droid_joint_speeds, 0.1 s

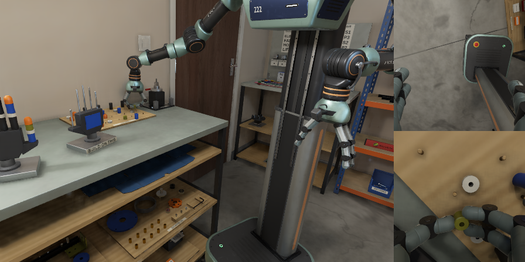R joints 10 46 50 49 -68 -15, 394 -636 872, 5 -1 -100, 96 -26 5, 8, tips 0 -13 129, 12 11 131, -12 12 131. L joints -53 15 141 9 -88 102, 150 261 952, 0 0 -100, 0 -100 0, 126, tips 0 75 145, 12 -74 147, -12 -74 147. Torso joints 891. Base. Camera 764 585 1226, -50 -79 -36, -85 52 4

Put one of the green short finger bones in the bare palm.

[-0.11, -0.01, 0.56, -0.12, -0.27, 0.70, 1.00, 0.000, 0.000, 0.000, 0.000, 0.000, 0.000, 0.000, 0.000, 0.000, 0.01, 0.01, 0.00, 0.01, -0.01, 0.01, 0.00, 0.000, 0.000, 0.000, 0.000, 0.000, 0.000, 0.000, 0.000, 0.000, 0.000, 0.000, 0.000, 0.00]
